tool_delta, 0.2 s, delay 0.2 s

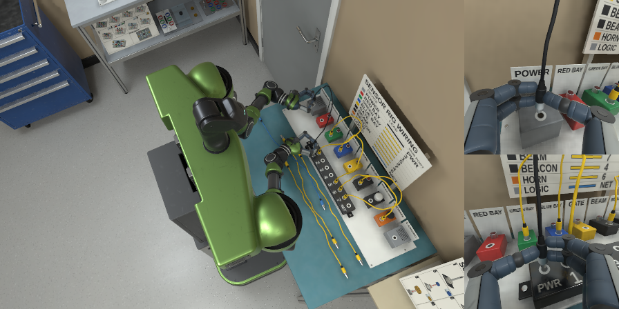R 236 1508 681, 98 9 15, 15 -2 -99, 7, tips 0 -11 125, 12 13 130, -12 13 130. L 249 1486 902, 99 9 6, 6 3 -100, 7, tips 0 10 124, 12 -14 130, -12 -14 131. Base. Camera 2434, -10 92 39, 99 11 0

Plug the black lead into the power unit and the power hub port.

R491501503500502500493t500512493i500486491m500488494 L491503501500502498493t500489493i500514492m500513493 B500500500
